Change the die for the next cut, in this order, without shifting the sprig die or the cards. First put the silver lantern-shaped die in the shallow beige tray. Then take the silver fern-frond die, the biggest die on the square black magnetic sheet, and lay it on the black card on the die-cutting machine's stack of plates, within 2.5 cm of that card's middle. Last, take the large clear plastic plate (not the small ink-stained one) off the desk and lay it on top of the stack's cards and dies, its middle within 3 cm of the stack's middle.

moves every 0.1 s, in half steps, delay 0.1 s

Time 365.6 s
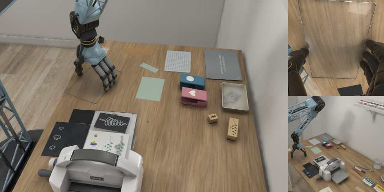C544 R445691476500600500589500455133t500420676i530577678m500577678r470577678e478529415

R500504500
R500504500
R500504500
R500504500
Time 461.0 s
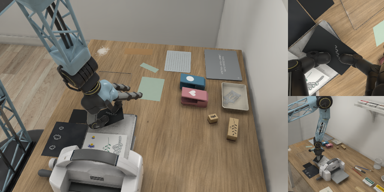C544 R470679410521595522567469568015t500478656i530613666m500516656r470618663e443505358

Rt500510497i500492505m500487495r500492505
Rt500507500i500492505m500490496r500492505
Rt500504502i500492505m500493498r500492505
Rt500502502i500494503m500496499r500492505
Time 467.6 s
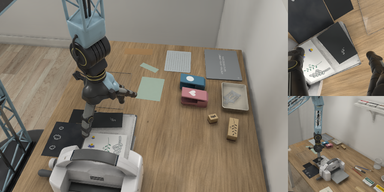C544 R466673406503600503560496580152t500410676i530625657m500587678r470624657e457489397

Rt500510500m500490500
Rt500510500m500490500
Rt500508500m500490500
Rt500506500m500489500
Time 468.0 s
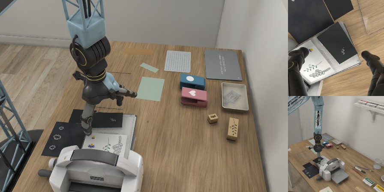C544 R466673406503600503560496580129t500422676i530625657m500574678r470624657e457489397

Rt500506499m500489500
Rt500507499m500489500
Rt500508499m500489500
Rt500508500m500489500
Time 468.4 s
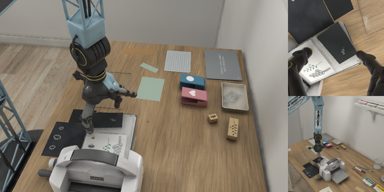C544 R466673406503600503560496580108t500430676i530625657m500561678r470624657e457489397

Rt500509500m500489500
Rt500509500m500489500
Rt500509500m500488500
Rt500509500m500488500
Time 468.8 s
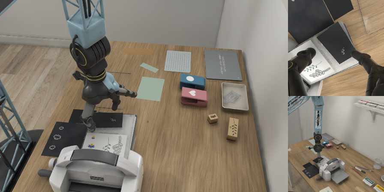C544 R466673406503600503560496580085t500439676i530625657m500547678r470624657e457489397

Rt500509500m500488500
Rt500509500m500489500
Rt500510500m500489500
Rt500511500m500494500
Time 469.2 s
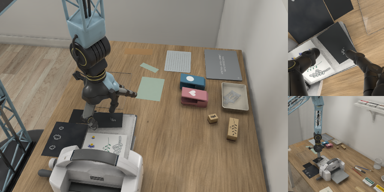C544 R466673406503600503560496580061t500449676i530625657m500533678r470624657e457489397

Rt500512500m500495500
Rt500512500
Rt500512500
hold
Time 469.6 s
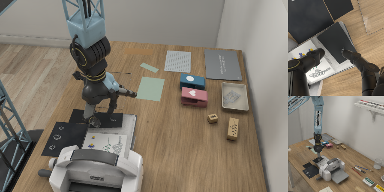C544 R466673406503600503560496580041t500462676i530625657m500525678r470624657e457489397

Rt500504499i500498502m500492498r500498501
Rt500501500i500500501m500499500r500500499
Rt500503500m500501500r500501499
Rt500505499m500497499r500501500
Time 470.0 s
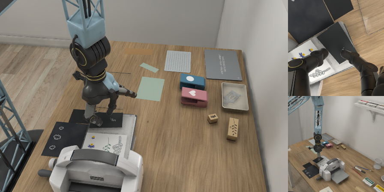C544 R466673406503600503560496580028t500469676i530624657m500521677r470623658e457489397

Rt500501500m500502500r500501500
Rt500502500
Ri500502498
hold
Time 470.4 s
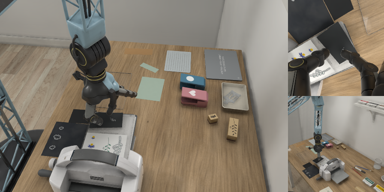C544 R466673406503600503560496580028t500472676i530623659m500523678r470625657e457489397

R507500507
R520502515
R534504529
R547506539502500498500
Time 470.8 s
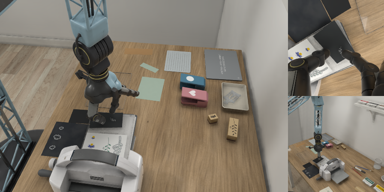C544 R469673408503600503560496580028t500473676i530623659m500524678r470625657e458489399

R551506542i500503497
R547508537
R535510527
R518514517
